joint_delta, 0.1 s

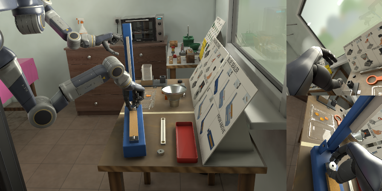R joints -34 27 12 82 13 -76 -30, 496 55 83, -1 0 -100, 62 78 0, 19, tips 16 29 124, 24 63 125, 6 63 125, -10 40 59, -21 39 53. L joints 93 99 -130 128 -37 -56 129, 453 379 273, 68 18 -71, -68 -18 -71, 48, tips 15 -15 124, 24 -78 125, 6 -79 125, -10 -40 66, -21 -39 59. Torso joints 635. Base. Camera 511 -1008 554, 3 93 -37, 100 -6 -7

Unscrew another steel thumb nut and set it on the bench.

R452476501532385533698503t500499500i500504500m500504500r500500500l500500501 L501500500501500500500500t500500500i500500500m500500500r500500500l500500500 B500500500
